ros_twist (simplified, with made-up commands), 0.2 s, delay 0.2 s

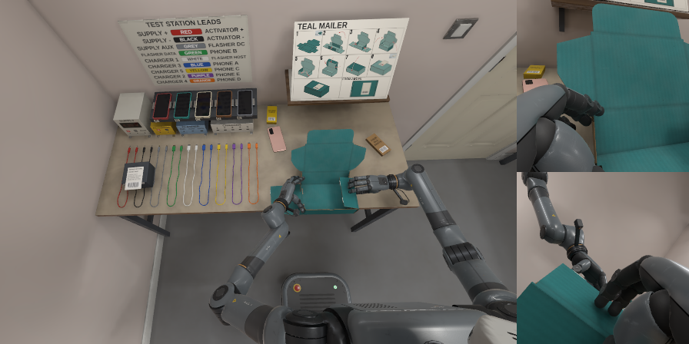R 549 -103 898, 1 71 -71, -2 71 71, 49, tips 17 15 124, 26 78 125, 6 81 125, -15 79 121. L 555 131 887, 16 -70 -70, -98 -4 -18, 96, tips 17 37 106, 29 -109 122, 6 -111 124, -19 -113 119. Base. Camera 191 300 1940, 41 2 -91, -2 -100 -3

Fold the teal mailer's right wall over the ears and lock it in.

right_twist: {linear: {x: 0.000, y: 0.001, z: 0.015}, angular: {x: 0.00, y: 0.00, z: 0.00}}
right_gripper: {position: 0.048}
right_thumb: {thumb_x: 0.000, thumb_y: 0.000, thumb_z: 0.000}
right_index: {index_x: 0.000, index_y: 0.000, index_z: 0.000}
right_middle: {middle_x: 0.000, middle_y: 0.000, middle_z: 0.000}
right_ring: {ring_x: 0.000, ring_y: 0.000, ring_z: 0.000}
left_twist: {linear: {x: -0.011, y: -0.012, z: 0.001}, angular: {x: 0.01, y: 0.02, z: 0.04}}
left_gripper: {position: 0.096}
left_thumb: {thumb_x: 0.000, thumb_y: 0.000, thumb_z: 0.000}
left_index: {index_x: -0.004, index_y: 0.019, index_z: 0.004}
left_middle: {middle_x: 0.000, middle_y: 0.006, middle_z: 0.000}
left_ring: {ring_x: 0.000, ring_y: 0.000, ring_z: 0.000}
cmd_vel: {linear: {x: 0.000, y: 0.000}, angular: {z: 0.00}}
